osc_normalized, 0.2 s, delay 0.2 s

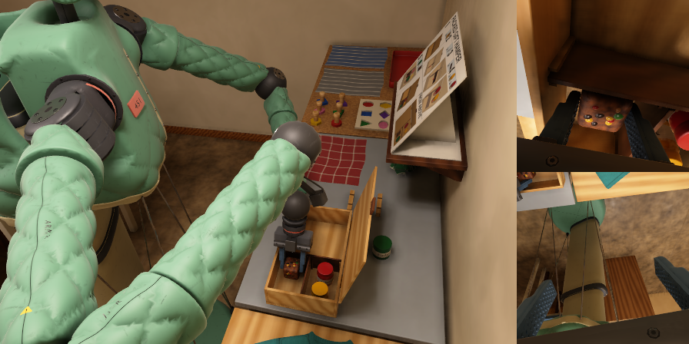R 419 -348 499, -41 11 -90, -22 -98 -1, 110. L 499 -146 52, -12 -32 -94, 94 -34 0, 50. Base. Camera 451 -941 1129, -2 76 -65, 99 -6 -10

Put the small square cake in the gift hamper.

[0.270, 0.008, -0.145, 0.002, 0.004, 0.000, -0.96, 0.006, 0.001, -0.004, 0.000, 0.000, 0.000, -0.02, -0.001, 0.000, -0.002]
